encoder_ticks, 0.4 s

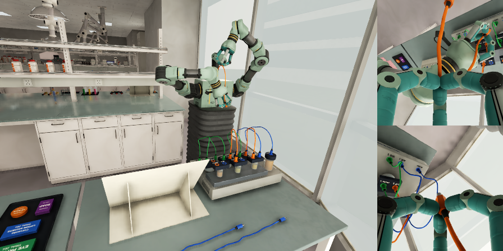R joints 122 49 -101 118 -67 72 129, 385 -88 401, -7 57 -82, -6 82 57, 9, tips 0 -10 131, 15 7 133, -9 6 132. L joints 133 1 -66 70 -93 119 143, 338 -127 644, 3 -42 -91, -8 90 -42, 0, tips 0 8 133, 7 -4 133, -7 -4 133. Torso joints 417. Base. Camera 1385 -715 658, -88 33 -33, 34 94 4
3435,2601,896,3395,1281,2872,3513,9,0,-10,131,15,7,133,-9,6,132,3560,2061,1293,2847,986,3401,3680,0,0,8,133,7,-4,133,-7,-4,133,417,0,0,2048

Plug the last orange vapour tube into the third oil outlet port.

3435,2600,896,3395,1281,2872,3514,0,0,-2,126,-10,-6,107,14,2,114,3560,2061,1293,2848,986,3401,3681,12,0,-9,118,-15,8,110,14,8,111,417,0,0,2048
